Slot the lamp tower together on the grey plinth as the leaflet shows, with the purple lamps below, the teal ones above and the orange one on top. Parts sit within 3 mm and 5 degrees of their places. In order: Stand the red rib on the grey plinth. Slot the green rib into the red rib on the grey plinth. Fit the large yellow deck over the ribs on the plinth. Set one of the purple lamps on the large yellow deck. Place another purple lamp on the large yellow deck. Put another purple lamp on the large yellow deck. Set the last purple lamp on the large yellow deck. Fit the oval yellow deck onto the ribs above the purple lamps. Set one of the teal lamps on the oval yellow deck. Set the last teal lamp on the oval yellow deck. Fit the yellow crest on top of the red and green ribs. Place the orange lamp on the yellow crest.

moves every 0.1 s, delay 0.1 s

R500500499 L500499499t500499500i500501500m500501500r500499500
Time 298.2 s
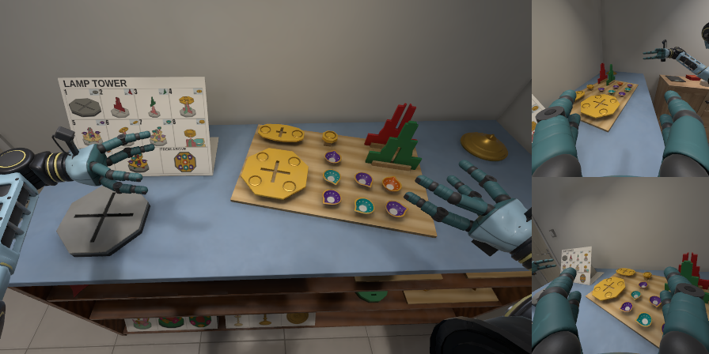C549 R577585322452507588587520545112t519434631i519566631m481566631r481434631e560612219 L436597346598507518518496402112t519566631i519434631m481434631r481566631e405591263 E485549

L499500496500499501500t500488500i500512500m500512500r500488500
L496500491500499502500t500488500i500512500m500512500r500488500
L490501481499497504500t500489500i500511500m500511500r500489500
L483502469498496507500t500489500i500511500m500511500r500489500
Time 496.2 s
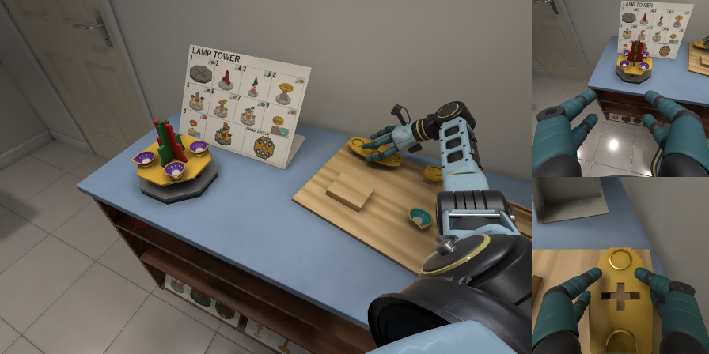C545 R585624409446571545564499577040t519469630i519525630m481550631r481451631e586587313 L390564305522557579596501472064t519540631i519460631m481460631r481540631e382563191 E466545

Rt500498501i500503501m500480500r500520500
Rt500497500i500505501m500482500r500518500
Rt500497500i500505501m500483500r500517500
R500499499t500498500i500503500m500482500r500518500
Rt500502500i500497500m500478500r500522500
Rt500504499i500495499m500477499r500523499
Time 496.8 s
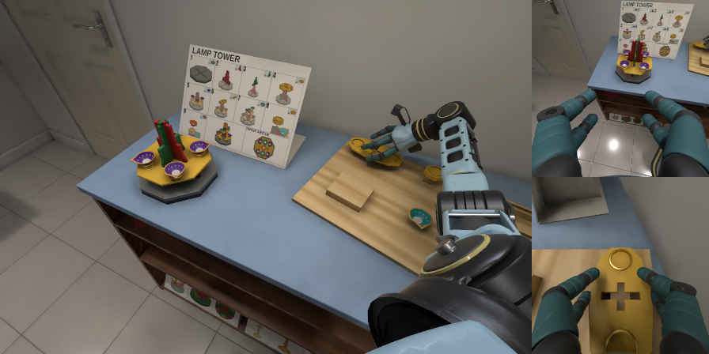C545 R585624409446571545564499577048t519466631i519529631m481550631r481451631e586586313 L390564305522557579596501472064t519540631i519460631m481460631r481540631e382563191 E466545

R500498499m500476499
R500496499
R500490498t500499501i500501501m500479500r500521500
R500483498t500495501i500511501m500484500r500515500
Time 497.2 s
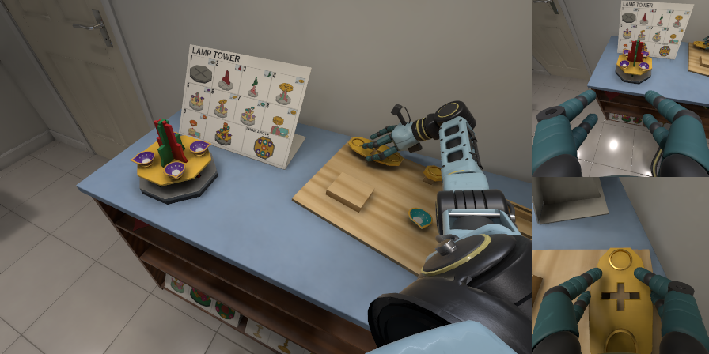C545 R585623409446571545564499577040t519469630i519525630m481550631r481451631e586586313 L390564305522557579596501472064t519540631i519460631m481460631r481540631e382563191 E466545

R500475498m500481500r500518500
R499470499i500508500m500479499r500520499
R499471499m500476498r500523498
R500476499m500474498r500525498
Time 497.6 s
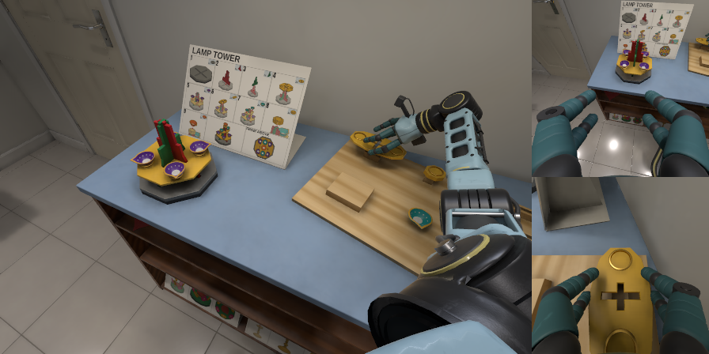C545 R585616409447571545564499577055t519464631i519535631m481549631r481451631e587585313 L390564305522557579596501472064t519540631i519460631m481460631r481540631e382563191 E466545

R500484498m500472497r500528498
Rm500469497r500530497
Rm500467496r500533496
Rm500465495r500535495
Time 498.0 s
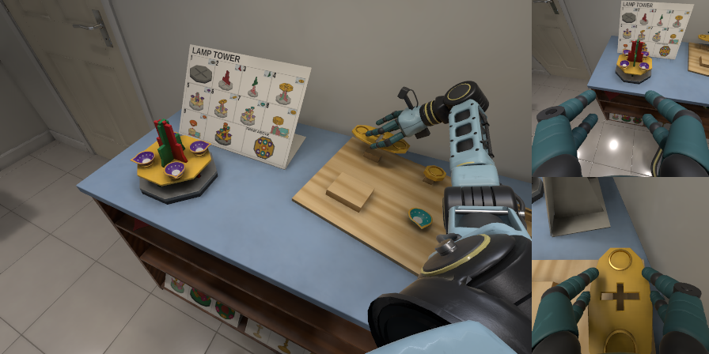C545 R585611409446571545564499577056t519464631i519536631m481549631r481451631e588584313 L390564305522557579596501472064t519540631i519460631m481460631r481540631e382563191 E466545

Rm500463494r500537495
R500499499m500461493r500539494
Rm500459492r500541493
Rm500457491r500544492
Rm500455490r500546490
Rm500453490r500547490
Rm500452489r500549489
R498498498m500451489r500550489
R498498497m500449488r500552488
Rm500448488
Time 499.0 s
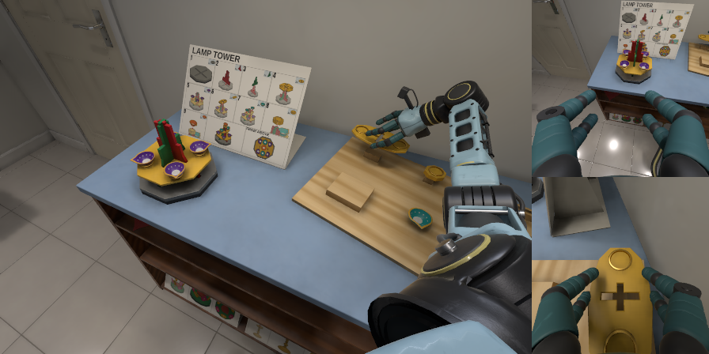C545 R585611409446571545564499577056t519464631i519536631m481548631r481451631e588584313 L390564305522557579596501472064t519540631i519460631m481460631r481540631e382563191 E466545

hold
hold
hold
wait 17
B505503500
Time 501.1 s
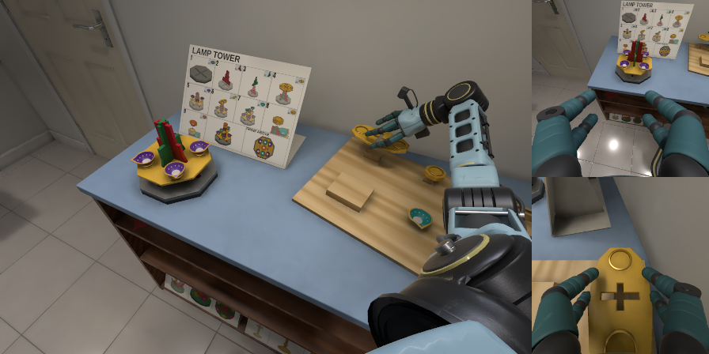C545 R585611409446571545564499577056t519464631i519536631m481548631r481451631e588584313 L390564305522557579596501472064t519540631i519460631m481460631r481540631e382563191 E466545

B517510500
B531518501
B538522501
B536521501
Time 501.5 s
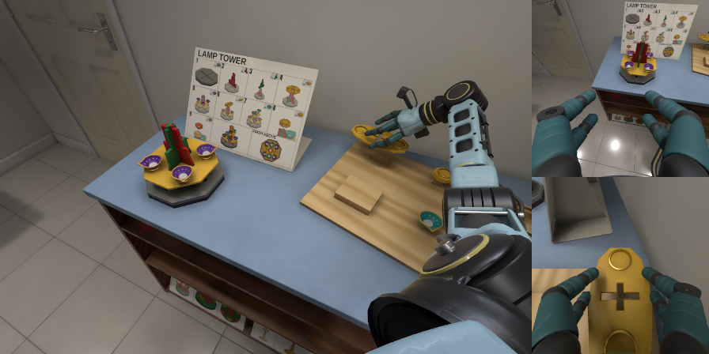C545 R584611409446571546564499577056t519464631i519536631m481548631r481451631e587585313 L389564305522557579596501472064t519540631i519460631m481460631r481540631e381563192 E466545

B526515501
B512507501
hold
hold
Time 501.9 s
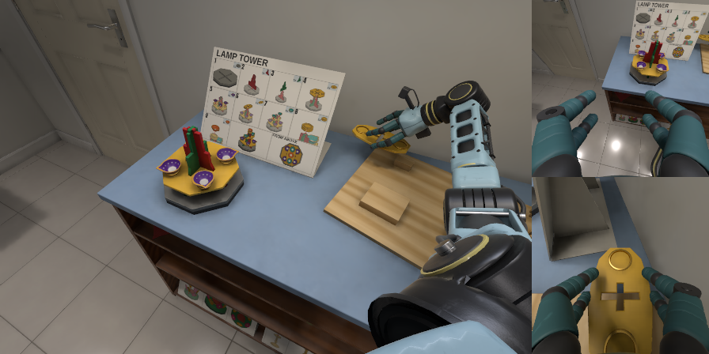C545 R586611408446571546564499577056t519464631i519536631m481548631r481451631e589584312 L390564304522557579596501472064t519540631i519460631m481460631r481540631e383563190 E466545

hold
hold
hold
hold
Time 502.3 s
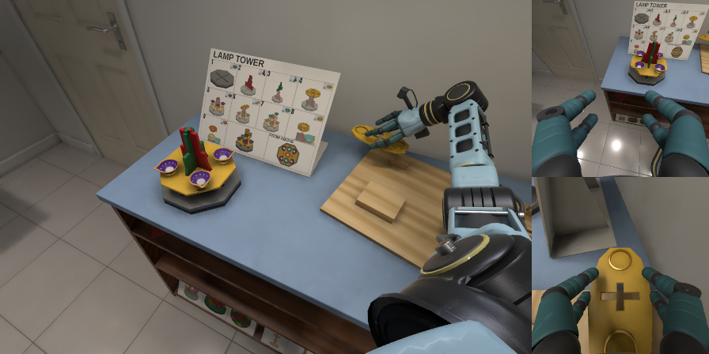C545 R585611409446571545564499577056t519464631i519536631m481548631r481451631e588584313 L390564305522558579596501472064t519540631i519460631m481460631r481540631e382563191 E466545

hold
hold
hold
hold
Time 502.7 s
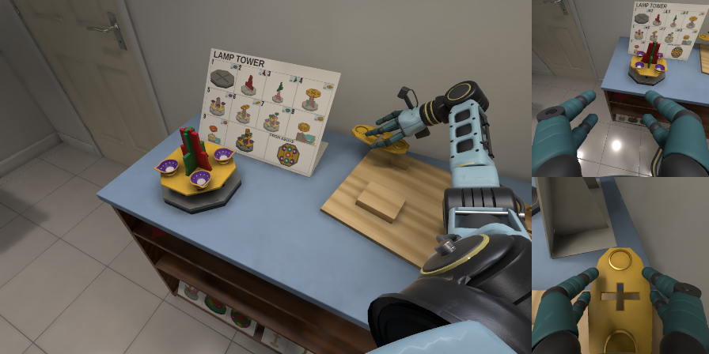C545 R585611409446571545564499577056t519464631i519536631m481548631r481451631e588584313 L390564305522557579596501472064t519540631i519460631m481460631r481540631e382563192 E466545

hold
hold
hold
hold
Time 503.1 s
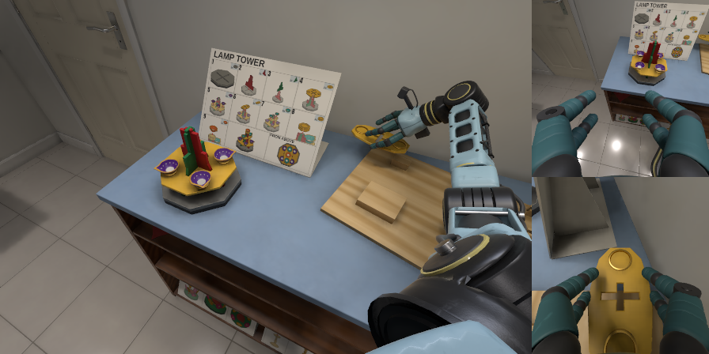C545 R585611409446571545564499577056t519464631i519536631m481548631r481451631e588584313 L390564305522557579596501472064t519540631i519460631m481460631r481540631e382563191 E466545

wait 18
R498493498
R496484498500501500500
R492468497500502500500
R489454496500503500500
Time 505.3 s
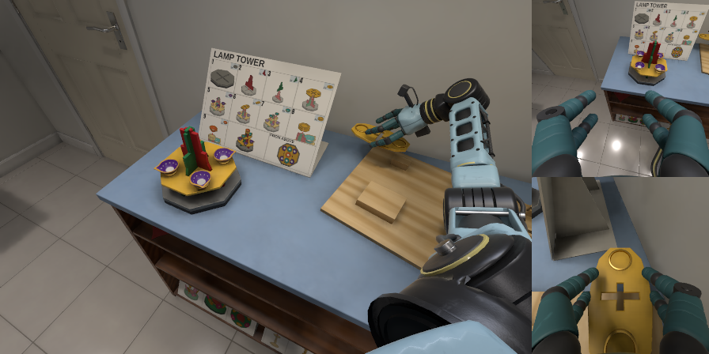C545 R584607409447571546565499576056t519464631i519536631m481548631r481451631e588584313 L390564305522557579596501472064t519540631i519460631m481460631r481540631e382563191 E466545

R485441495500504500500
R483433495500505500500
R482429495500505500500
R481428495501505501500
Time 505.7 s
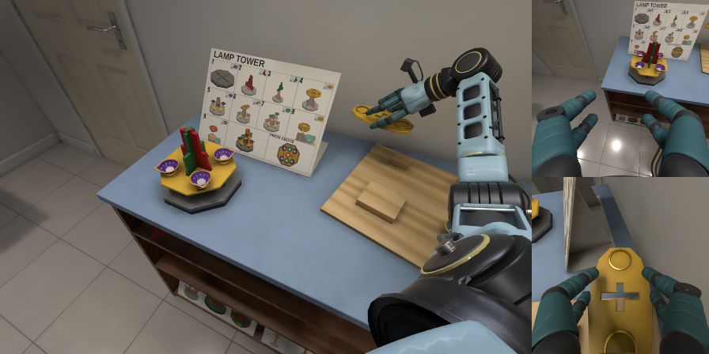C545 R580590408449572548568499573056t519464631i519536631m481548631r481451631e589582313 L390564305522557579596501472064t519540631i519460631m481460631r481540631e382563191 E466545

R479430494501506501500
R475434493501507501500
R465446491500510500500
R453459488500513500500
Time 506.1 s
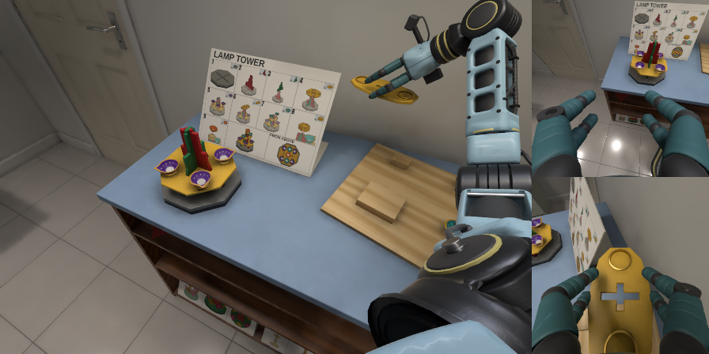C545 R573568407453571552573499568056t519464631i519536631m481548631r481451631e590575316 L390564305522557579596501472064t519540631i519460631m481460631r481540631e382563191 E466545

R441475486500516501500e495505502
R433487485501519501500
R428495484501520501500
R426500484501520501500
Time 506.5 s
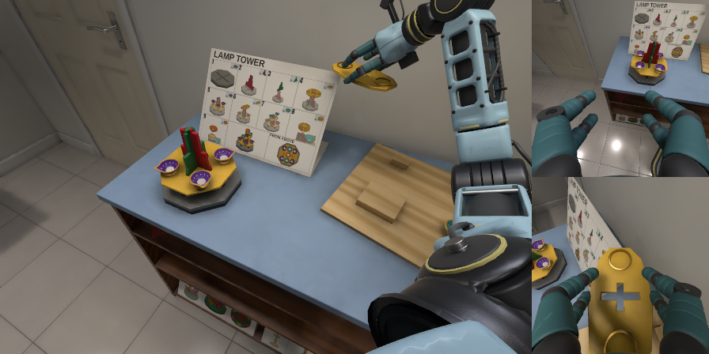C545 R552560403466572561587498550056t519464631i519536631m481548631r481451631e588575318 L390564305522557579596501472064t519540631i519460631m481460631r481540631e382563192 E466545

R426504484501520501500
R426508484500520501500
R426511484500521501500
R426513484501521501500
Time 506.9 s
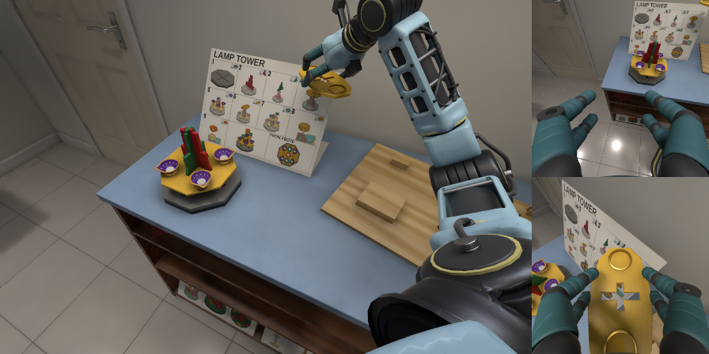C545 R532562399479572566595498531056t519464631i519536631m481548631r481451631e583575322 L390564305522557579596501472064t519540631i519460631m481460631r481540631e382563192 E466545

R426513484501521501500
R427513484501520501500
R427513484501520501500
R427513484501520501500
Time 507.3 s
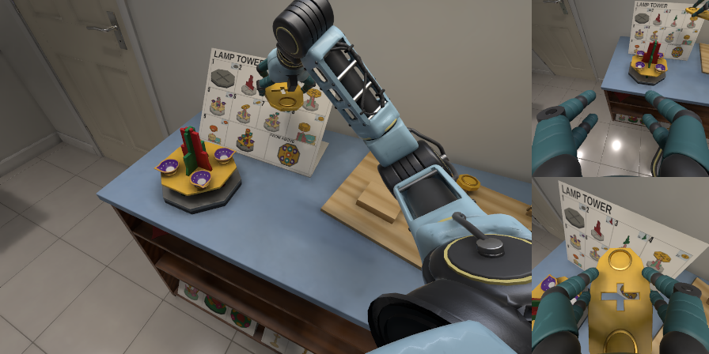C545 R508567394495572569600499508056t519464631i519536631m481548631r481451631e566577329 L390564305522558579596501472064t519540631i519460631m481460631r481540631e382563191 E466545

R427514484501520500500
R427513484501520500500e423490499
R427514485501520500500e423485493
R428514485501520500500e422481486
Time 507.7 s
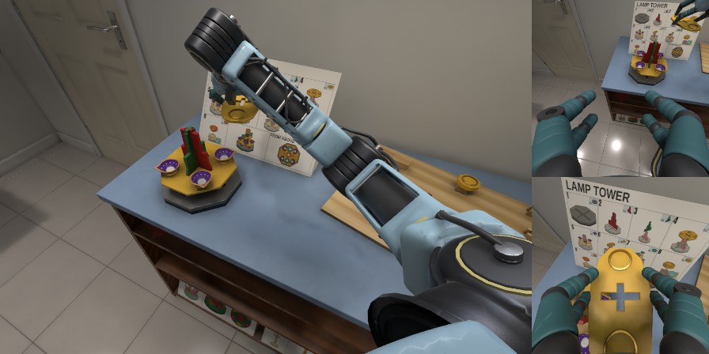C545 R485572390512572569599499484056t519464631i519536631m481548631r481451631e541576332 L390564305522557579596501472064t519540631i519460631m481460631r481540631e382563191 E466545

R431514485501520500500e423477479
R436515486501519500500e427472473
R449516488501515500500
R463516491500510501500
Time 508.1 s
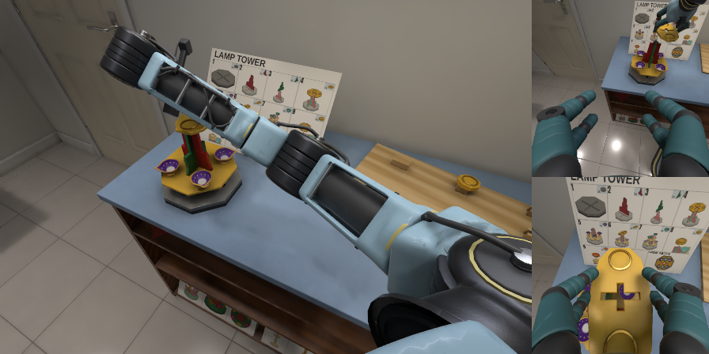C545 R461577385529571564592498460056t519464631i519536631m481548631r481451631e512566324 L390564305522557579596501472064t519540631i519460631m481460631r481540631e383563191 E466545

R480514494500505501500
R492511497
hold
R501504500
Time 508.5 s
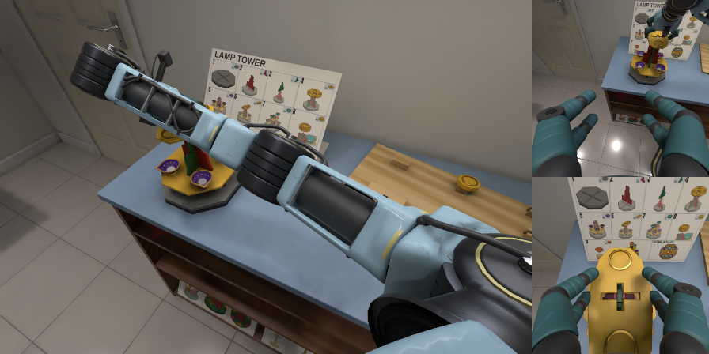C545 R456581384532571563590499456056t519464631i519536631m481548631r481451631e505564320 L390564305522557579596501472064t519540631i519460631m481460631r481540631e383563191 E466545

hold
hold
hold
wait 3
R504500500
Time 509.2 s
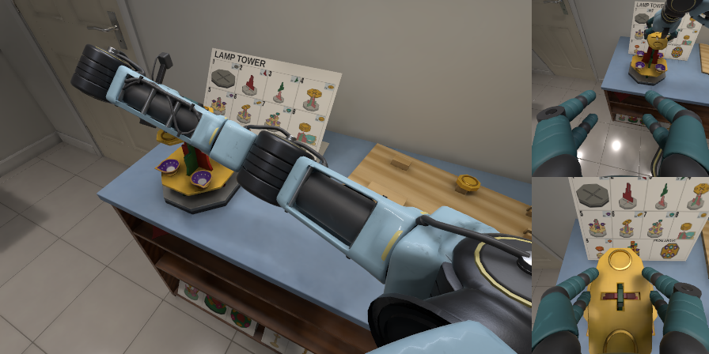C545 R455581384532571563590499456056t519464631i519536631m481548631r481451631e506565320 L390564305522557579596501472064t519540631i519460631m481460631r481540631e383563191 E466545

hold
R504500500
hold
hold
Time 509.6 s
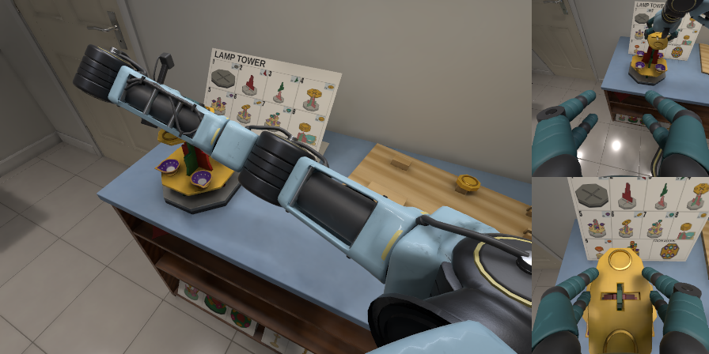C545 R456581384532571563590499456056t519464631i519536631m481548631r481451631e506565320 L390564305522557579596501472064t519540631i519460631m481460631r481540631e383563191 E466545

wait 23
R502501500
R502502500
R501504500
R501505500500500501500
R501506499
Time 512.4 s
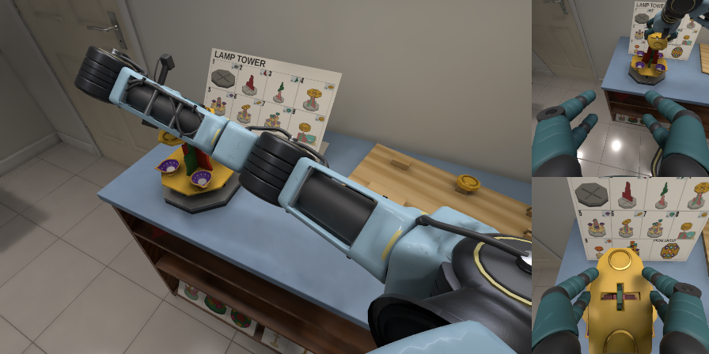C545 R456582385532571563590499456056t519464631i519536631m481548631r481451631e506565320 L390564305522557579596501472064t519540631i519460631m481460631r481540631e383563191 E466545

R502506499
R502506499
R502506499
R502506499
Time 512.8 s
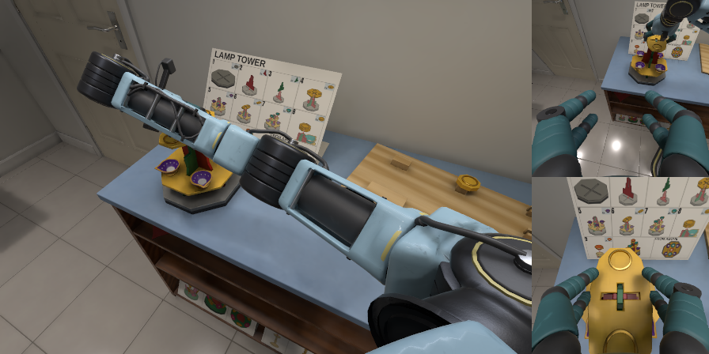C545 R456584385531571563590500456056t519464631i519536631m481548631r481451631e507567320 L390564305522557579596501472064t519540631i519460631m481460631r481540631e383563191 E466545

R502506499
R502505500
R502504500
hold
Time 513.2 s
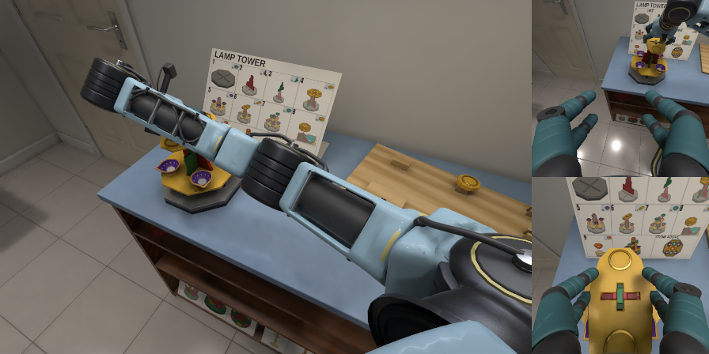C545 R456586384531571563590500456056t519464631i519536631m481548631r481451631e507568320 L390564305522557579596501472064t519540631i519460631m481460631r481540631e383563191 E466545

hold
hold
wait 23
R501505499
R501511499
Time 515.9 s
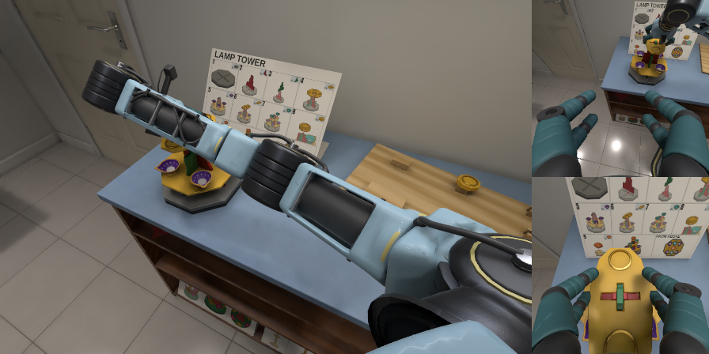C545 R456587385531571563590500456056t519464631i519536631m481548631r481451631e507568320 L390564305522557579596501472064t519540631i519460631m481460631r481540631e383563191 E466545

R501520498e497513494
R502525498e496518492
R502526498e495518491
R502523499e494516490
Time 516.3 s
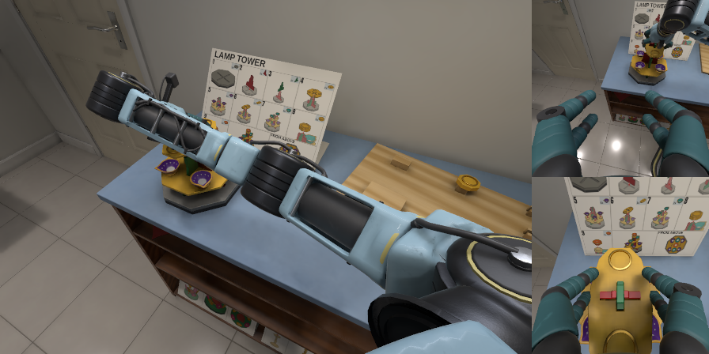C545 R456593384531571563590500456056t519464631i519536631m481548631r481451631e506573318 L390564305522557579596501472064t519540631i519460631m481460631r481540631e383563191 E466545

R501517499500500500500
R501511499
hold
hold
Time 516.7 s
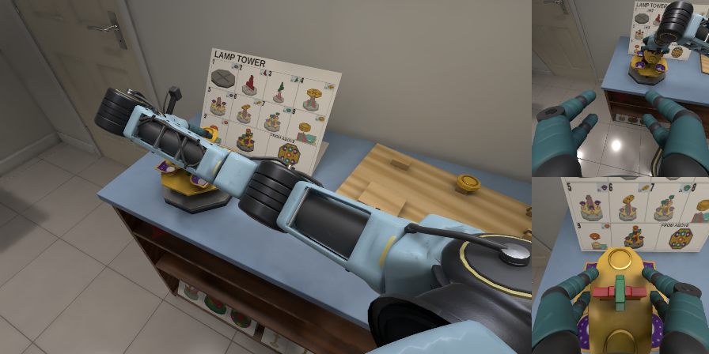C545 R456599384531571563590499456056t519464631i519536631m481548631r481451631e506576316 L390564305522557579596501472064t519540631i519460631m481460631r481540631e383563191 E466545

R502500499
hold
hold
hold
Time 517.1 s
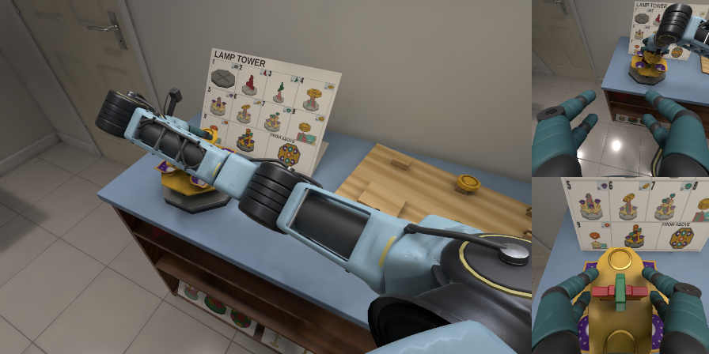C545 R456599384531571563590500456056t519464631i519536631m481548631r481451631e506577316 L390564305522557579596501472064t519540631i519460631m481460631r481540631e383563191 E466545

hold
hold
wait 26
R502500499
R502501499499500501500t500490500i500510500m500456492r500545492e497503495
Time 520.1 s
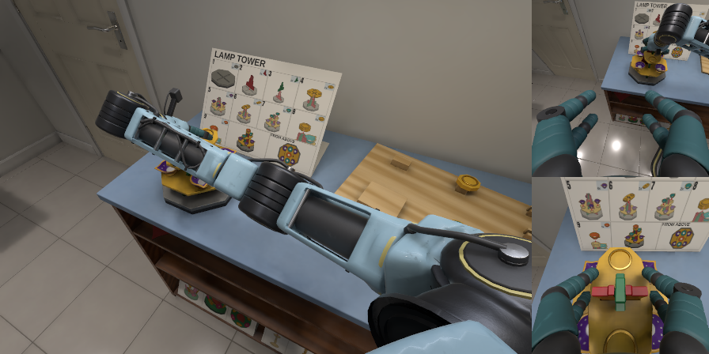C545 R456599384531571563590500456056t519464631i519536631m481548631r481451631e506577316 L390564305522557579596501472064t519540631i519460631m481460631r481540631e383563191 E466545

Rt500478500i500522500m500466500r500535500
R502501499t500478500i500522500m500470503r500531503
Rm500472503r500529503
Rm500473502r500527502
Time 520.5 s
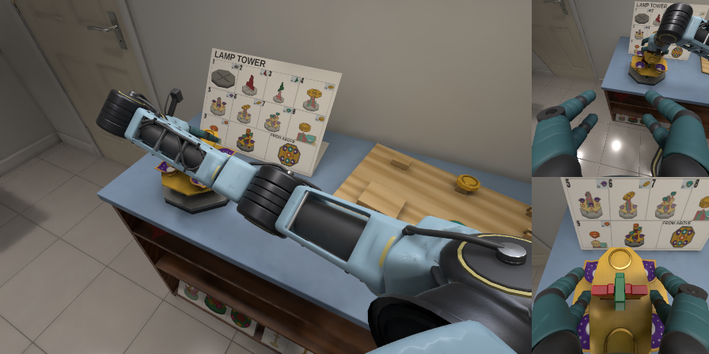C545 R456599384531572562590500456097t519443631i519555632m481549633r481451633e505578315 L390564305522557579596501472064t519540631i519460631m481460631r481540631e383563191 E466545

Rm500476502r500525502
Rm500478501r500523501
Rm500480501r500521501
Rm500482501r500519501e497502496
Rm500485501r500516501
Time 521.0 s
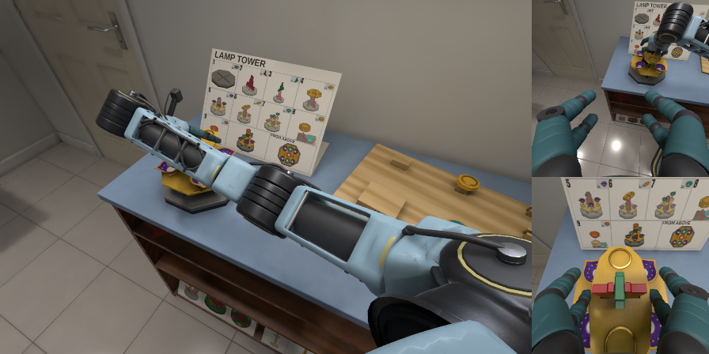C545 R456599384531572562590500456103t519440631i519559631m481549635r481450635e505578315 L390564305522557579596501472064t519540631i519460631m481460631r481540631e383563192 E466545

Rm500487500r500514500
Rm500489500r500512500
R502502500m500491500r500510500
Rm500493500r500508500
Rm500495500r500506500
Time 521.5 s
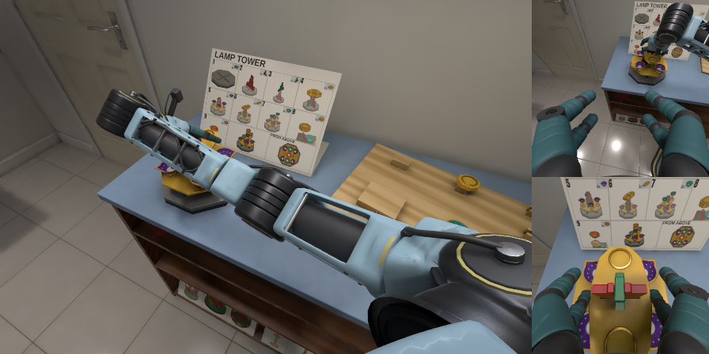C545 R456600384531572562590500456103t519440631i519559631m481550634r481450633e504578314 L390564305522557579596501472064t519540631i519460631m481460631r481540631e383563192 E466545

R502498500m500497500r500505500
R502493500m500499500r500503500
R502482500m500501500r500501500
R502469499m500502499r500499500
R502454499m500504499r500497500
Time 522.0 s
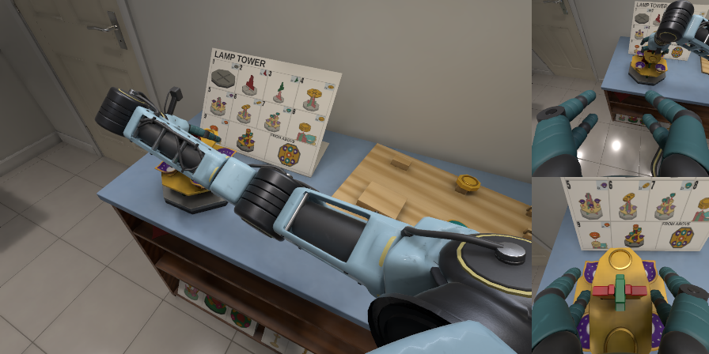C545 R456598384531572562590500456103t519440631i519559631m481551633r481449633e504578314 L390564305522557579596501472064t519540631i519460631m481460631r481540631e383563191 E466545

R502444499m500507498r500494499
R502439499m500507498r500492498
R502441499m500506499
R502452499
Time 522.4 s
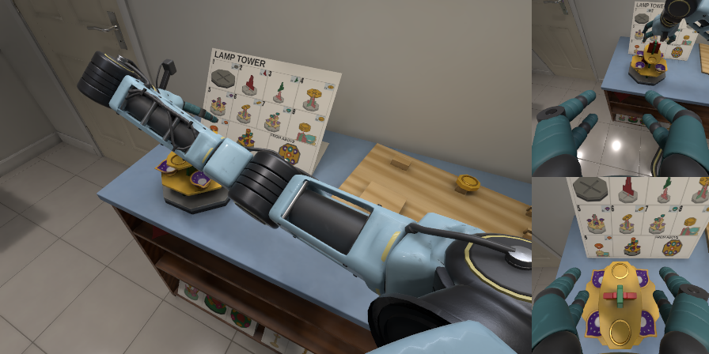C545 R456580384531572562590500456103t519440631i519559631m481557631r481443632e501567316 L390564305522557579596501472064t519540631i519460631m481460631r481540631e383563191 E466545

R502465499
R501480499
Rr500499500
R502497500
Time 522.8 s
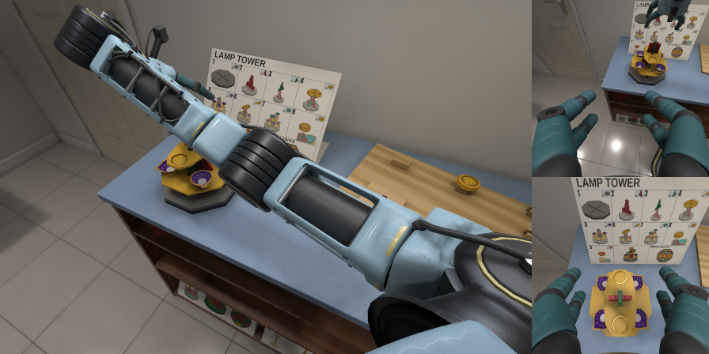C545 R456569384531572562590500456103t519440631i519559631m481560631r481441631e500561316 L390564305522557579596501472064t519540631i519460631m481460631r481540631e383563191 E466545

hold
hold
B501501497
B503503490
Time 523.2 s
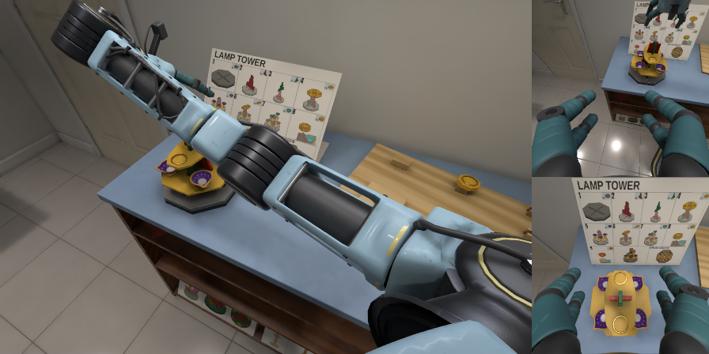C545 R456568384531572562590500456103t519440631i519559631m481560631r481440631e500560316 L390564305522557579596501472064t519540631i519460631m481460631r481540631e383563191 E466545

B505506478
B508509466
B511512454
B514514445
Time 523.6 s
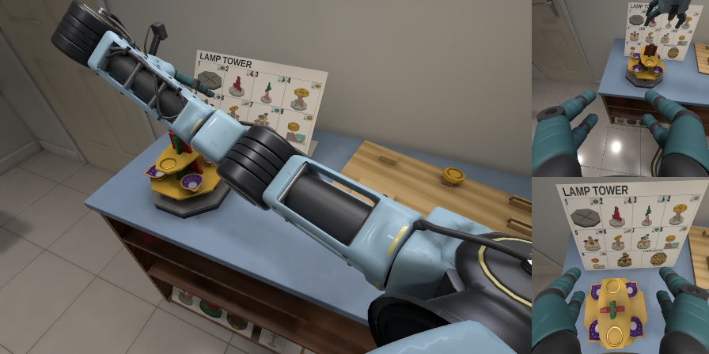C545 R456568385531572562590500456103t519440631i519559631m481560631r481440631e500560316 L390564305522557579596501472064t519540631i519460631m481460631r481540631e382563192 E466545

B516516436
B518518429
B520519424
B521520420
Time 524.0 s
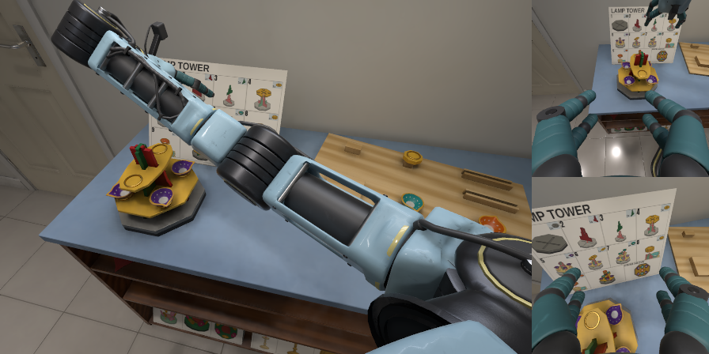C545 R456568385531572562590500456103t519440631i519559631m481560631r481440631e500560316 L390564305522557579596501472064t519540631i519460631m481460631r481540631e383563192 E466545

B521521418
B521521418
B521520421
B520519425
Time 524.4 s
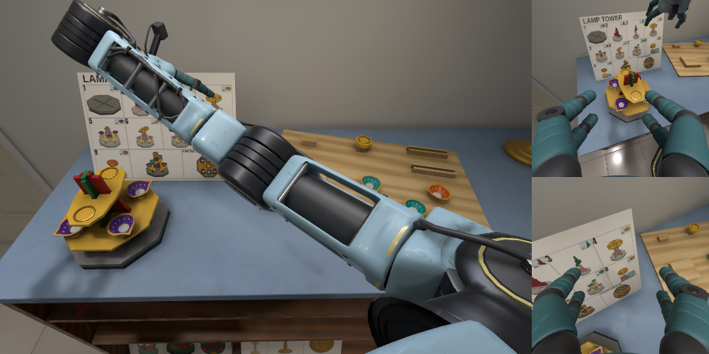C545 R456568385531572562590500456103t519440631i519559631m481560631r481440631e499560316 L390564305522557579596501472064t519540631i519460631m481460631r481540631e385563188 E466545

B518518430
B515516437
B513513447
B511511457
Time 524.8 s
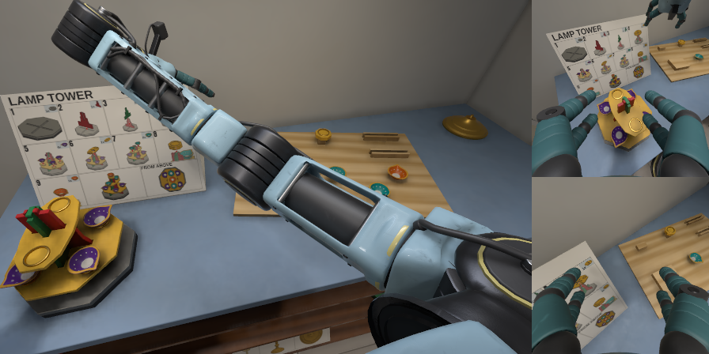C545 R456568384531572562590500456103t519440631i519559631m481560631r481440631e500561315 L390564305522557579596500472064t519540631i519460631m481460631r481540631e385563189 E466545

B508509468
B505506479
hold
hold
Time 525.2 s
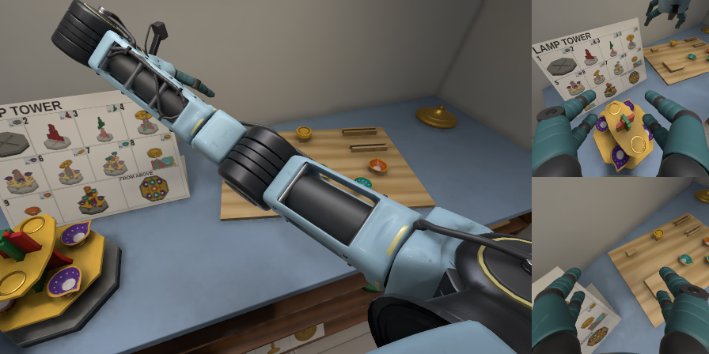C545 R456568384531572562590500456103t519440631i519559631m481560631r481440631e501561316 L390564305522557579596500472064t519540631i519460631m481460631r481540631e383563191 E466545

hold
hold
hold
R507502500500499500500
